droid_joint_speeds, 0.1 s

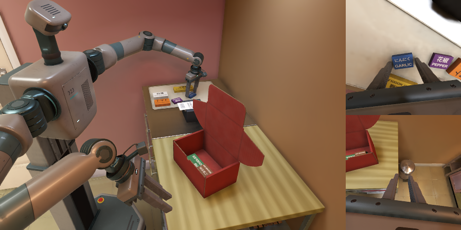R joints 90 78 -83 137 -114 69 -129, 551 -349 1152, 60 13 -79, 21 -98 0, 30. L joints 92 72 -112 78 -90 80 -28, 519 670 958, -15 10 -98, -56 -83 0, 73. Torso joints 810. Base. Camera 651 -756 1745, -15 81 -56, 99 17 -2

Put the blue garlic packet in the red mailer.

[0.00, 0.00, 0.00, 0.00, 0.00, 0.00, 0.00, 0.76, -0.01, 0.00, 0.00, -0.01, 0.00, -0.01, -0.01, 0.45, 0.000, 0.000, 0.000, 0.00]
